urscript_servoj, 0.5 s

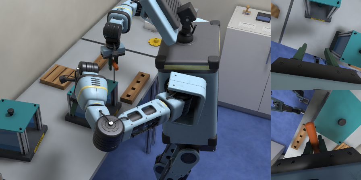R joints 110 34 -92 119 100 -90 -39, 352 -112 260, 1 -1 -100, 83 55 0, 17. L joints 104 55 -83 121 83 -90 -117, 429 239 282, 31 -1 -95, -5 -100 0, 60. Torso joints 515. Base. Camera -10 1374 1325, 13 -77 -62, -98 -19 3
servoj([1.9145, 0.5966, -1.5977, 2.0789, 1.7495, -1.5711, -0.6756]) # right
rq_move(215) # right
servoj([1.8088, 0.9669, -1.4442, 2.1174, 1.4463, -1.5788, -2.0476]) # left
rq_move(115) # left
set_torso([0.515])
set_base([0.000, 0.000, 0.0000])

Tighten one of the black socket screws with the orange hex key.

servoj([1.9249, 0.6022, -1.6090, 2.0964, 1.7625, -1.5690, -0.2832]) # right
rq_move(255) # right
set_base([0.000, 0.000, 0.0002])
